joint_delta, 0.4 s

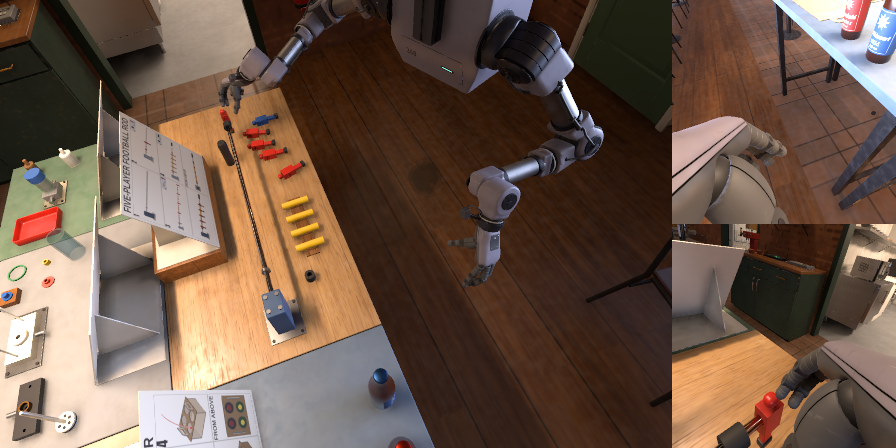R joints -19 63 109 14 -72 121, 440 -604 1013, 41 2 -91, 11 -99 3, 48, tips 15 15 125, 23 78 125, 5 79 125, -11 40 66, -27 38 59. L joints -36 23 135 0 -74 98, 301 345 915, 29 -42 -86, -35 -88 31, 96, tips 15 12 123, 26 -105 124, 5 -106 125, -16 -106 122, -40 -102 103. Torso joints 536. Base. Camera 804 580 1873, -29 -49 -82, -76 64 -11

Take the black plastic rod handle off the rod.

R621487464629463217501t500500500i500500500m500499500r500500500l500501500 L499501500500501501500t500500500i500500500m500500500 B500500500
